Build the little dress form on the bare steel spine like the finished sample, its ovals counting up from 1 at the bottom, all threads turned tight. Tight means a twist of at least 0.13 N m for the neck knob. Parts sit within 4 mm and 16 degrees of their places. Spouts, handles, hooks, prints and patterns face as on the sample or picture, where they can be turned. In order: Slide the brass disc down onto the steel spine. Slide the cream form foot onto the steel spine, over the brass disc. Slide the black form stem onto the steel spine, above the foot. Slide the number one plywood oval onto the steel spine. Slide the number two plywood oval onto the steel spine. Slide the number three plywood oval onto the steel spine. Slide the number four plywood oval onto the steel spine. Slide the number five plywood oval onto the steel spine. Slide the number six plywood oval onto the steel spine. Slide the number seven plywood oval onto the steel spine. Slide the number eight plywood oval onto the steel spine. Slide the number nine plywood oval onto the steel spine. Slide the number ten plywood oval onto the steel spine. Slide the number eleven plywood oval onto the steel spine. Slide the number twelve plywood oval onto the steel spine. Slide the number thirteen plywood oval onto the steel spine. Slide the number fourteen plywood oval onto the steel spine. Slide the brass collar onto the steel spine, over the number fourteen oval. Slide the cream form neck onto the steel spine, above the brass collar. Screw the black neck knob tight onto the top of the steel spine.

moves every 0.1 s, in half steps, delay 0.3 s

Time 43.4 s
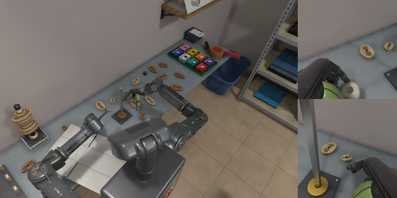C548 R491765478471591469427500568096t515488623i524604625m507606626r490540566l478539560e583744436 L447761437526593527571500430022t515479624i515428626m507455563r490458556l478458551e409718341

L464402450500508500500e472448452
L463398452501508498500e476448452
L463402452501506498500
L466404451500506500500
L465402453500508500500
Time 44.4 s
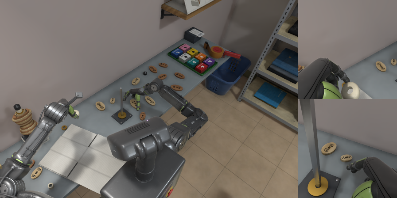C548 R491765478471591469427500568096t515488623i524604625m507606626r490540566l478539560e583744436 L428709413529593523562500422022t514478624i515428626m507455563r490457556l478458551e398695318

L497498496
hold
hold
hold
hold
hold
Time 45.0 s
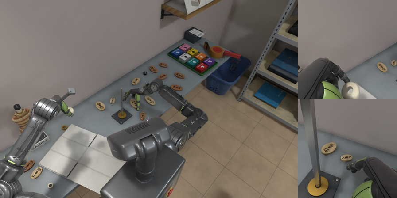C548 R491765478471591469427500568096t515488623i524604625m507606626r490540566l478539560e583744436 L425701409530593523561500421022t515478624i515428626m507455563r490457556l478458551e398691315

L500504500
hold
L499502497
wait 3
B500495501
B499487504
B498478506
B497469508
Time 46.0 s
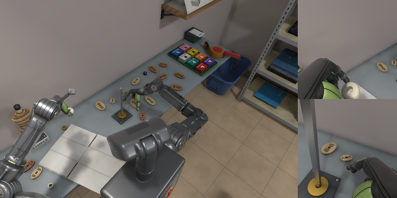C548 R491765478471591469427500568096t515488623i524604625m507606626r490540566l478539560e584744437 L425702409530593523561500421022t515478624i515428626m507455563r490457556l478458551e398691316

B496462510
B496456512
B496451514
B495446515
B495443516
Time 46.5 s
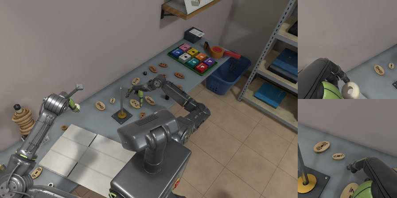C548 R496765487472591469425500566096t515488623i524604625m507606626r490540566l478539560e590744448 L432702417530593524563500422022t515478624i515428626m507455563r490457556l478458551e407691322

B495441516
B495441516
B495442516
B496443515
B496446514
